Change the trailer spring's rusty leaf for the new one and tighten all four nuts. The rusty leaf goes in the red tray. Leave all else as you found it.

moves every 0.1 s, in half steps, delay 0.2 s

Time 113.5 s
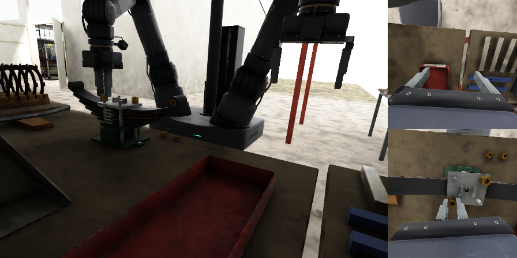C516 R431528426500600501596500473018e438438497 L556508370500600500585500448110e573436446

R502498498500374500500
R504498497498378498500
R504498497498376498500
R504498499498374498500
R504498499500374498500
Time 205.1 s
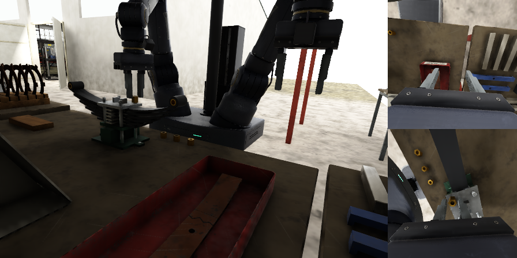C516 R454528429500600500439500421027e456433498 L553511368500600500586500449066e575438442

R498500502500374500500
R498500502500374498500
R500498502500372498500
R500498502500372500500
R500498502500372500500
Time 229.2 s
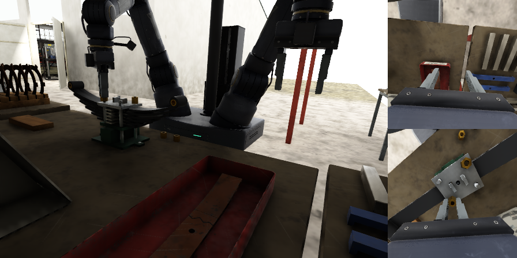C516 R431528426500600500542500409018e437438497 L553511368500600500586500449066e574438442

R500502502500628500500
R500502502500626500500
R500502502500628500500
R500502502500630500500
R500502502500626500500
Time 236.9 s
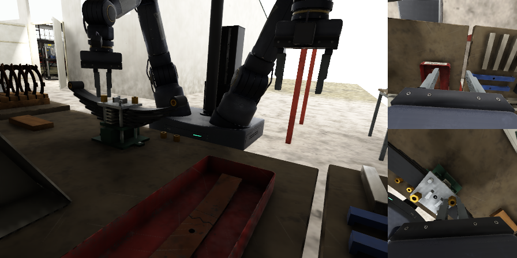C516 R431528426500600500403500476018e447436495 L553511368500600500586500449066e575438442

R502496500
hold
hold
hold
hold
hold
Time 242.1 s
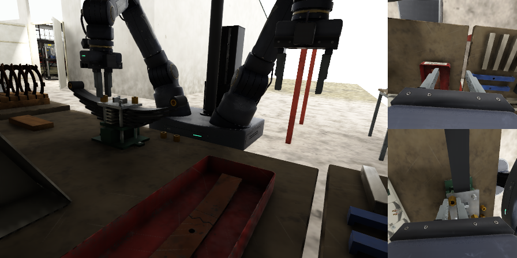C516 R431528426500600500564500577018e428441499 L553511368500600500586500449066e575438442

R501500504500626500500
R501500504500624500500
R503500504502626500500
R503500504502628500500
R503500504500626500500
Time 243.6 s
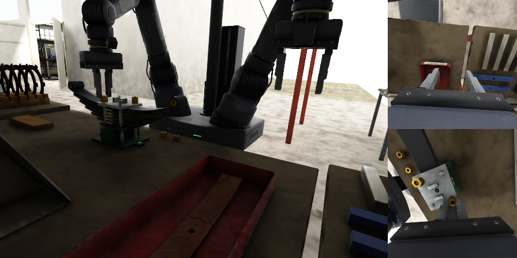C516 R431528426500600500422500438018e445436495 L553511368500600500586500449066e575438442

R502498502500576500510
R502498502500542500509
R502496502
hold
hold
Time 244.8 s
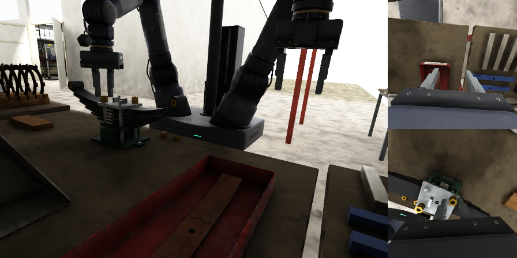C516 R431528426500600500400500497027e449436494 L553511368500600500586500449066e575438442

R500500502500378500500
R500500502500372500500
R500498502500372500500
R501498504500374500500
R500498502500374500500
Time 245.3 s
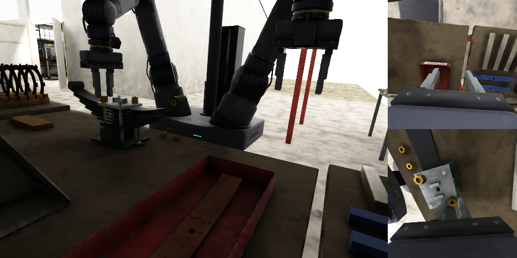C516 R431528425500600500444500417027e443437496 L553511368500600500586500449066e575438442

R498500502500372500500
R498500502500374500500
R501498504500376500500
R501498504500372500500
R500498502500372500500
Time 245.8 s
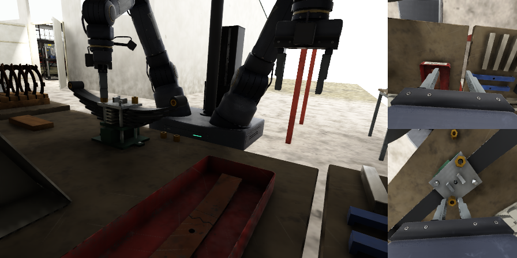C516 R431528425500600500550500413027e437438497 L553511368500600500586500449066e575438442

R498500502500372500500
R498500502500374500500
R500500502500374500500
R500498502500376500500
R500498502500374500500
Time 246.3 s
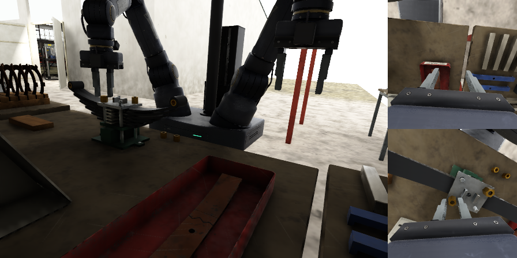C516 R431528426500600500600500508027e432440498 L553511368500600500586500449066e575438442

R500500502500372500500
R500500502500372500500
R500500502500374500500
R500498502500372500500
R500498502500374500500
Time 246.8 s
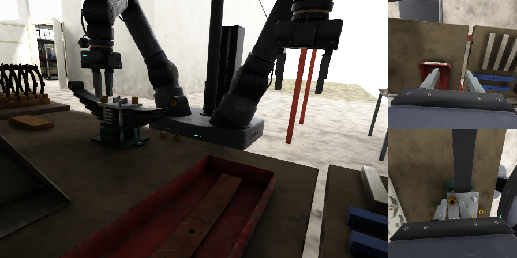C516 R431528426500600500538500593027e427442499 L553511368500600500586500449066e575438442

R498498502498374500500
R498500502500374500500
R500500502500372500500
R500500502500378498485
R500498502500398498500
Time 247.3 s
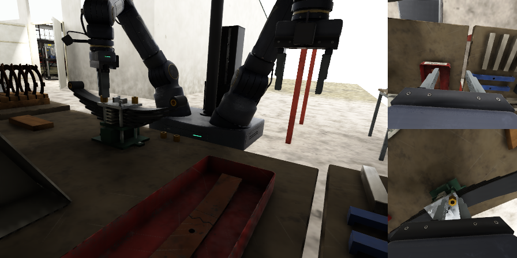C516 R431528426500600500433500574027e421445500 L553511368500600500586500449066e575438442

R500498502500424500500
R500498502498456500500
R501500504500488500500
R501500504500524500500
R501500504500556500500
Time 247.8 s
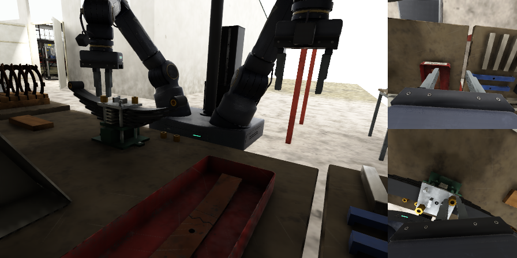C516 R431528425500600500400500504019e417448500 L553511368500600500586500449066e575438442

R501500504500590500493
R501500504500612500504
R501500504500624500500
R501500504500628500500
R503500504502626500500
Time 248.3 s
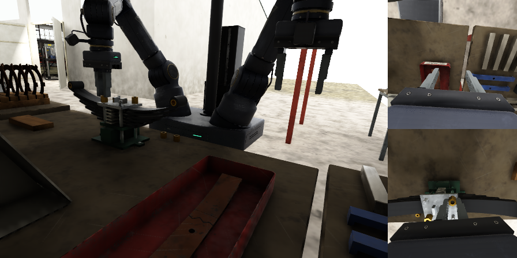C516 R431528425500600499417500556018e420445500 L553511368500600500586500449066e575438442

R502500502500626500500
R502500502500630500500
R502500502500628498500
R502500502500628498500
R502500502500628500500
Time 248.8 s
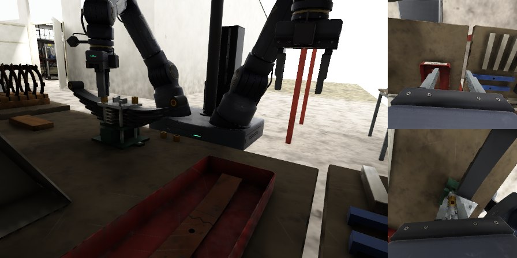C516 R431528426499600500513500599018e426442499 L553511368500600500586500449066e574438442

R502500502500628500500
R502500502500626500500
R502500502500628500500
R502500502500628500500
R500500502500628500500
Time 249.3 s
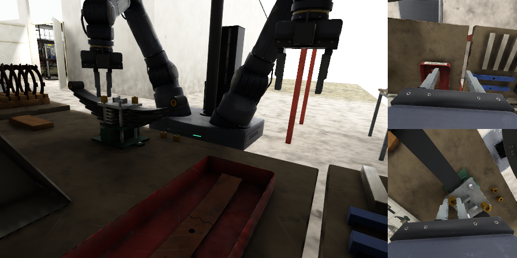C516 R431528426500600500595500531018e431440498 L553511368500600500586500449066e574438442

R500500502500628500500
R500500502498626500500
R500500502498626500500
R500500502500626500500
R500500502500628500500
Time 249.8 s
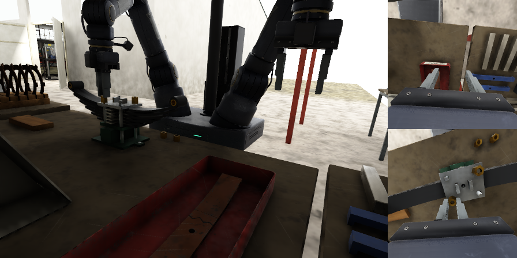C516 R431528426500600500569500428018e437438497 L553511368500600500586500449066e575438442

R500500502500628500500
R500500502500628500500
R500500502500630500500
R500500502500626500500
R500500502500626500500
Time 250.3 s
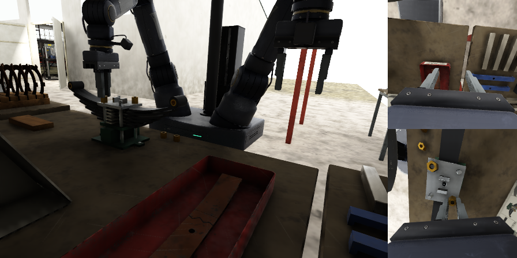C516 R431528426500600500465500406018e442437496 L553511368500600500586500449066e575438442

R500500502500622500500e519498495
R500500502500604500500
R500500502500580500510
R501498504500542500509
R501496504500516500500
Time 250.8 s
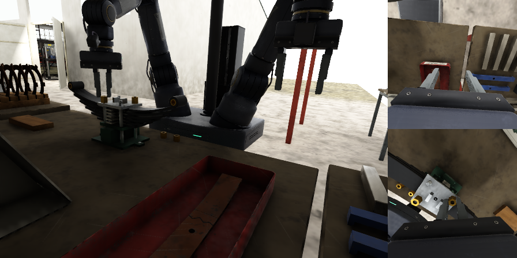C516 R431528425500600500401500484018e448436494 L553511368500600500586500449066e575438442

hold
hold
hold
hold
hold
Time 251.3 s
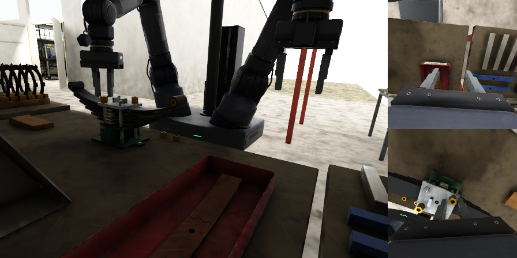C516 R431528426500600500400500503027e449436494 L553511368500600500586500449066e575438442

hold
R500482502
R504464501500496500513
R519460505500482500500
R540470507500464500500
R569482510500438500500
R594492512500414500500
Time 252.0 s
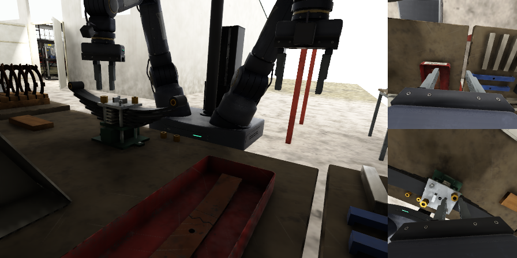C516 R433522426500600500400500495027e450435497 L553511368500600500586500449066e575438442

R615496516500394500500
R627496518500382500500
R629498518500380498500
R629504518500376498500
R608524515500378498500
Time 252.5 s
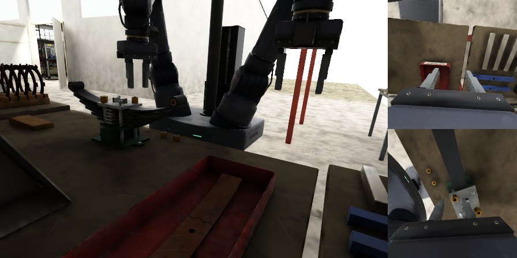C516 R460520429500600500438500422040e451433501 L553511368500600500586500449066e575438442

R586548513500380500500
R561578509500378500500
R540596507500384498500
R525596506500396498500
R519582505500412498500
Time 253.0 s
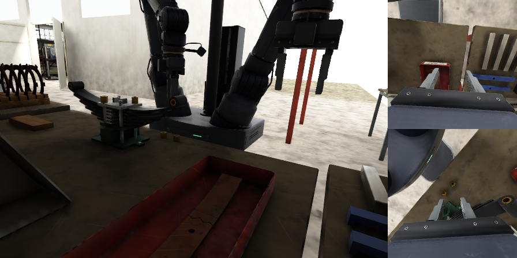C516 R483532431500600500541500409040e455435495 L553511368500600500586500449066e574438442

R515562505500434500500
R509540504500458500500
R503518504500480500500
R500506502
hold
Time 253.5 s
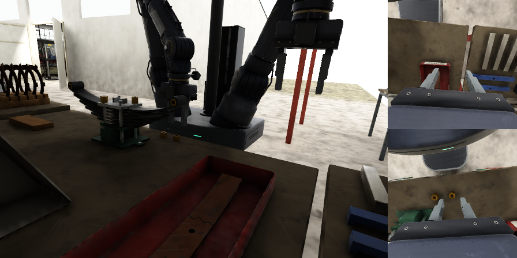C516 R488549432500600500586500449040e455440482 L553511368500600500586500449066e574438442

hold
R498514502498498498492
R498530502
R498538502500498500500
R498536502
R498530502
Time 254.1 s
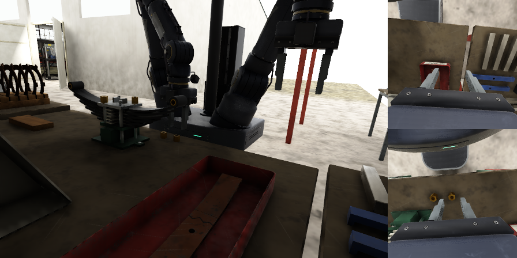C516 R487553432500600500587499450040e455441480 L553511368500600500586500449066e574438442

R498526502
R500516502
hold
hold
R499498504500500500480
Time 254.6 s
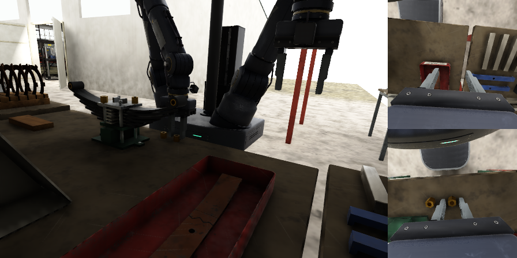C516 R487560432500600500587500451032e457444475 L553511368500600500586500449066e575438442

hold
hold
hold
hold
hold
hold
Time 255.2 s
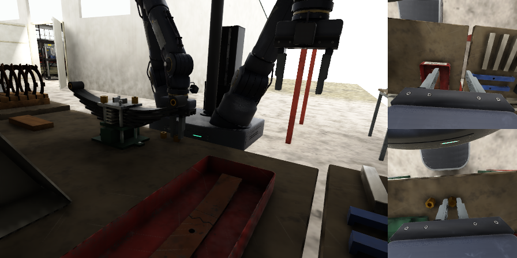C516 R487560432500600500587500451019e457443475 L553511368500600500586500449066e575438442

hold
R500482502500500500493
R500462502500498500504
R498438500498492500500
R496424501500482500500
R494416499500450500500
R490418500500418500500
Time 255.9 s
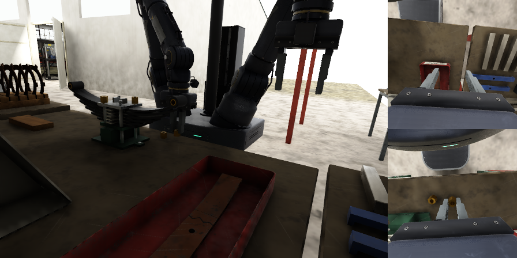C516 R487554432500600500588500452018e455441479 L553511368500600500586500449066e575438442

R487418498500396500500
R486422499500388500500
R485426497500386500500
R481432495500386500500
R474444492500386502500
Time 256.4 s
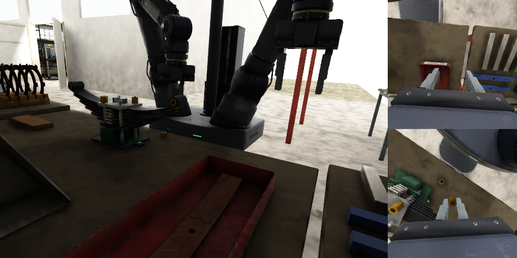C516 R485533431500600500598500521018e446438489 L553511368500600500586500449066e575438442

R468458490500386502500
R459468485500382500500
R452478482500384500500
R446492481500386500500e456520494
R442500480498382500500e452524490
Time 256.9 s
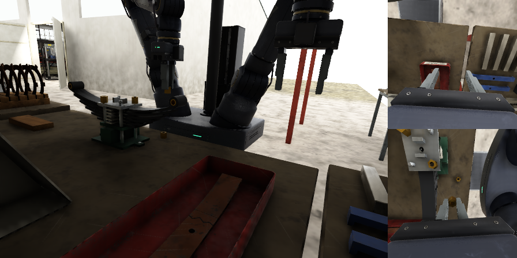C516 R478519428500600500533500594018e437440492 L553511368500600500586500449066e575438442

R437504479498384500500
R437504479498386500500
R439506478500386500500
R439504478500386500500
R442504480500388500500
